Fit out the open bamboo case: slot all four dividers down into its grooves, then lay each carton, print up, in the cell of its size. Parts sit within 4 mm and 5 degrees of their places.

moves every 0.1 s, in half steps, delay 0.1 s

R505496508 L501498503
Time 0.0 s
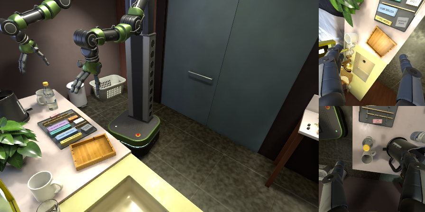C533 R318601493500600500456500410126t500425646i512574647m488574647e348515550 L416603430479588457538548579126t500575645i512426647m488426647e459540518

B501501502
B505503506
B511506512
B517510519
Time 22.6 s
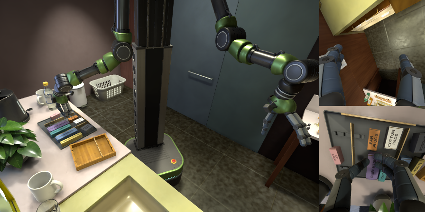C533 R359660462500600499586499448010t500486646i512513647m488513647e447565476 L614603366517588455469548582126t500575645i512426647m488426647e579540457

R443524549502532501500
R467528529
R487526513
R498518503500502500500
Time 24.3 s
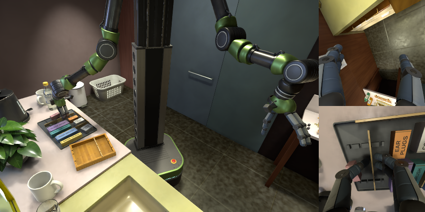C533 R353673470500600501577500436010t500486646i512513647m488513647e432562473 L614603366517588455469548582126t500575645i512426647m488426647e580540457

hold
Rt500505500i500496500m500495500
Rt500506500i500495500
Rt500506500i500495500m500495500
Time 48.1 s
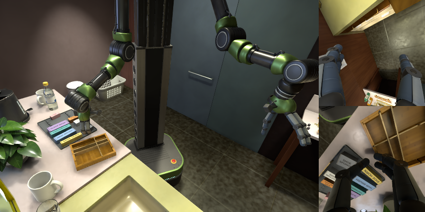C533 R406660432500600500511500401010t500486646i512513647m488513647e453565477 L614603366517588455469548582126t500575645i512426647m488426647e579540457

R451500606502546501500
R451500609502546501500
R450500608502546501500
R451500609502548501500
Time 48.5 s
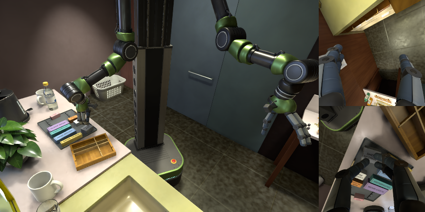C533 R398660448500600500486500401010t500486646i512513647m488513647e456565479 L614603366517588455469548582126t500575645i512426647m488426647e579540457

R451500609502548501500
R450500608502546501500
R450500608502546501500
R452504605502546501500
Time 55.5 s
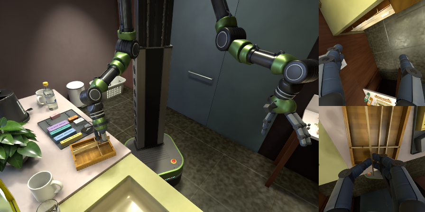C533 R435660403491599513443485581000t500493645i512507646m488507646e456565484 L614603366517588455469548582126t500575645i512426647m488426647e579540457

R508534491498508499500
R502520501500502500500
hold
R499500502
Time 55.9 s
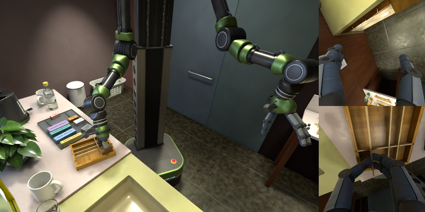C533 R436665402492599513446485583000t500493645i512507646m488507646e455565481 L614603366517588455469548582126t500575645i512426647m488426647e579540457

hold
hold
R497498501495500497500
R494498501493502496500
R496500502494502494500
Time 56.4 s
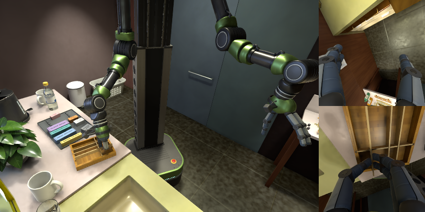C533 R436665402493599511446487583000t500493645i512507646m488507646e455565482 L614603366517588455469548582126t500575645i512426647m488426647e579540457

R498500503500502493500
R501504503502500494500
R499506502
R499508502501500498500
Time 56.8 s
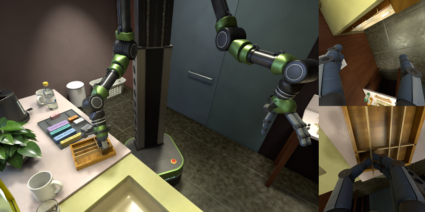C533 R436666402497599511446489583000t500493645i512507646m488507646e455565481 L614603366517588455469548582126t500575645i512426647m488426647e579540457

R499508502501500498500
R499508502
R497508501500500500500
R496506500499500502500
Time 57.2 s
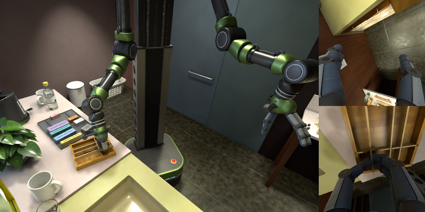C533 R435667402497599512446489583000t500493645i512507646m488507646e454565479 L614603366517588455469548582126t500575645i512426647m488426647e579540457

R496506500498500503500
R496508500
R496510500498500503500t500517492i500484492m500484492
Rt500506498i500494498m500494498
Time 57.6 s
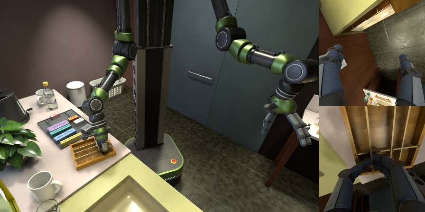C533 R435668402496599511446489583000t500493645i512507646m488507646e454565479 L614603366517588455469548582126t500575645i512426647m488426647e579540457

Rt500499500i500501500m500501500
Rt500498500i500502500m500502500
Rt500498499i500504500m500503500
Rt500498499i500504500m500503500
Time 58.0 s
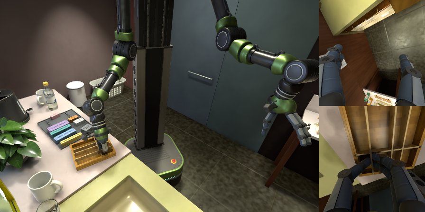C533 R435669402496599511446489584002t500489645i512508646m488510647e454565479 L614603366517588455469548582126t500575645i512426647m488426647e579540457

Ri500504501m500503500
Rt500498500i500505501
R496498500t500499500
R497488501i500506502
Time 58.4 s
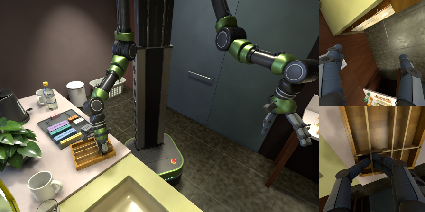C533 R435669402495599511446489584006t500488645i512509645m488512647e454565479 L614603366517588455469548582126t500575645i512426647m488426647e579540457

R497474501t500501500
R498464499
R496462500t500502501i500497500m500496500
R479474491494500498500t500503501i500494500m500495500
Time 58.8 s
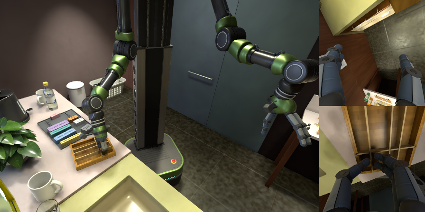C533 R434664402495599510446489584005t500489645i512513647m488510647e455565481 L614603366517588455469548582126t500575645i512426647m488426647e579540457

R459486478489500495500t500504501m500495500
R444496469484500492500t500505500i500494500m500495500
R442500468484500492500t500503499i500496499m500497499
R458500480489500495500t500511495i500490496m500491496
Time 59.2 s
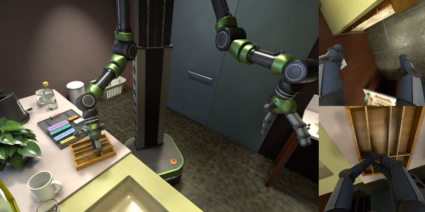C533 R427663397499600502446497584000t500493645i512507647m488506647e453565477 L614603366517588455469548582126t500575645i512426647m488426647e579540457

R479500491494500498500t500519489i500484492m500485492
Rt500523486i500481490m500481490
Rt500516491i500487493m500486493
R501506503t500509496i500492497m500492497
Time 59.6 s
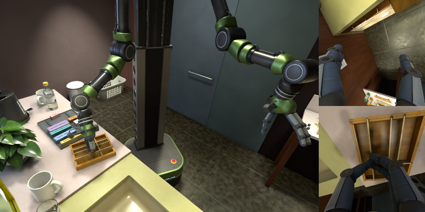C533 R424663395500600500446500584000t500499643i512502645m488502645e452565476 L614603366517588455469548582126t500575645i512426647m488426647e579540457

R502514501t500502499i500498499m500498499
R500520500t500497501i500502501m500501501
R499520502i500501500
R500520504
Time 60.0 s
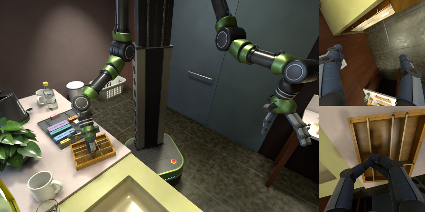C533 R424666395500600500446500584000t500496644i512504646m488504646e451565474 L614603366517588455469548582126t500575645i512426647m488426647e579540457

R500516504
R501512503t500504498i500497499m500497498
Rt500513493i500490495m500489495
Rt500521487i500483491m500483491
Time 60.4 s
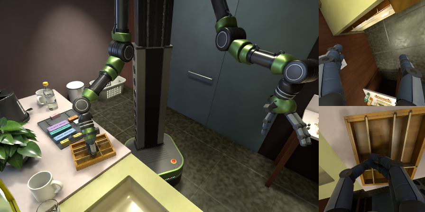C533 R424668395500600500446500584000t500496643i512503645m488503645e451565473 L614603366517588455469548582126t500575645i512426647m488426647e579540457

Rt500521487i500483491m500483491
Rt500521487m500483491
hold
R499504502
R499510502
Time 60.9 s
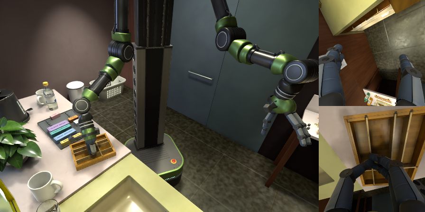C533 R424668395500600500446500584000t500497643i512502645m488502645e451565473 L614603366517588455469548582126t500575645i512426647m488426647e579540457

R501516503
R501520503
R500522504
hold
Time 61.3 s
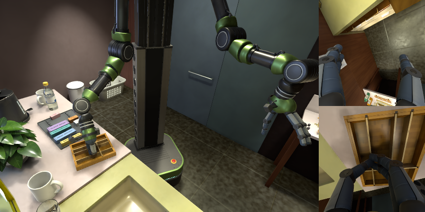C533 R424669395500600499446500584000t500497643i512502645m488502645e450565472 L614603366517588455469548582126t500575645i512426647m488426647e580540457

hold
hold
R500506504t500519489i500486492m500485492
R500494504t500508496i500495497m500494497
R501484503t500496501i500505501m500505501
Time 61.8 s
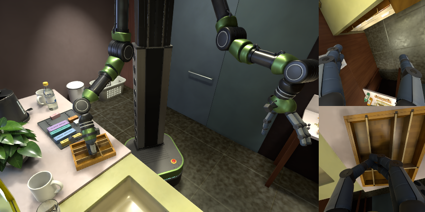C533 R424669395500600500446500584000t500497643i512502645m488502645e450565473 L614603366517588455469548582126t500575645i512426647m488426647e580540457

R501476503t500491502i500509501m500509501
R501464503
R500460504t500493502i500506501m500506501
R497464512500496500500t500489501i500511501m500511501
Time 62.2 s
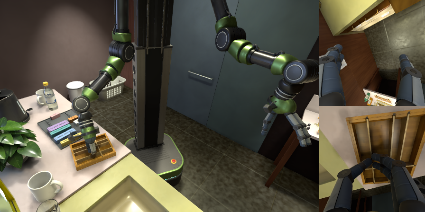C533 R424665395500600500446500584004t500489645i512510646m488510646e452565476 L614603366517588455469548582126t500575645i512426647m488426647e579540457

R489472521500490500500t500485500i500515500m500515500
R477484543500482500500i500513500m500513500
R466490564500478500500
R455496588500474500500t500497500
